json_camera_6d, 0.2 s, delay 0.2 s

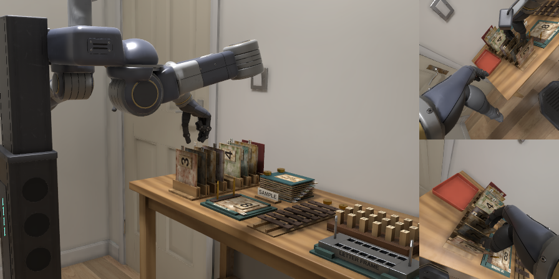R -49 -3 1513, -1 98 17, 77 -10 63, 35, tips 15 22 124, 23 72 125, 6 72 126, -10 40 65, -21 39 59. L -270 -103 1593, -11 99 10, -92 -7 -39, 96, tips 15 12 123, 21 -106 124, 4 -106 125, -13 -107 122, -28 -104 102. Base. Camera 443, 2 -98 -18
{"right": {"position": [-0.049, -0.003, 1.513], "rotation": [-0.635, -0.143, 0.759, 0.773, -0.100, 0.627], "gripper": 0.035, "thumb": [0.015, 0.022, 0.124], "index": [0.023, 0.072, 0.125], "middle": [0.006, 0.072, 0.126], "ring": [-0.010, 0.040, 0.065], "little": [-0.021, 0.039, 0.059]}, "left": {"position": [-0.270, -0.103, 1.593], "rotation": [0.374, 0.138, -0.917, -0.920, -0.067, -0.386], "gripper": 0.096, "thumb": [0.015, 0.012, 0.123], "index": [0.021, -0.106, 0.124], "middle": [0.004, -0.106, 0.125], "ring": [-0.013, -0.107, 0.122], "little": [-0.028, -0.104, 0.102]}, "base": [0.000, 0.000, 0.000]}

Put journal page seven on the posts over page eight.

{"right": {"position": [-0.049, 0.000, 1.513], "rotation": [-0.637, -0.142, 0.758, 0.771, -0.099, 0.629], "gripper": 0.033, "thumb": [0.015, 0.024, 0.124], "index": [0.023, 0.071, 0.125], "middle": [0.006, 0.069, 0.125], "ring": [-0.009, 0.040, 0.066], "little": [-0.021, 0.039, 0.059]}, "left": {"position": [-0.270, -0.103, 1.593], "rotation": [0.374, 0.138, -0.917, -0.920, -0.068, -0.385], "gripper": 0.096, "thumb": [0.015, 0.012, 0.123], "index": [0.021, -0.106, 0.124], "middle": [0.004, -0.106, 0.125], "ring": [-0.013, -0.107, 0.122], "little": [-0.028, -0.104, 0.102]}, "base": [0.000, 0.000, 0.000]}
